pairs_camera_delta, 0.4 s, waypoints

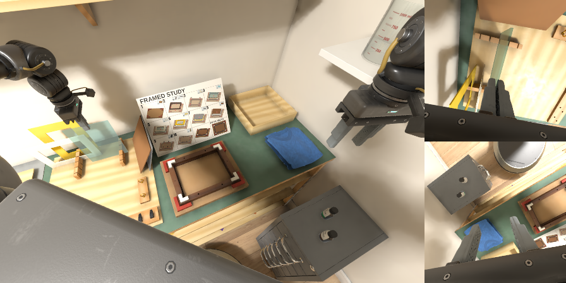R 296 -2 391, 0 62 79, -100 7 -5, 50. L -516 -61 722, 0 61 79, 36 74 -57, 2. Base. Head 20 52. Camera 768, 0 -62 -79

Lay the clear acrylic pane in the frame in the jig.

R: position x=+0 y=+0 z=+0 | L: position x=+9 y=-17 z=-38 rotation rx=+1.2 ry=-2.6 rz=-1.8 grip=-2 | base forward=+0 left=+0 turn_left=+0.0 | head pan=-0.1 tilt=+0.0
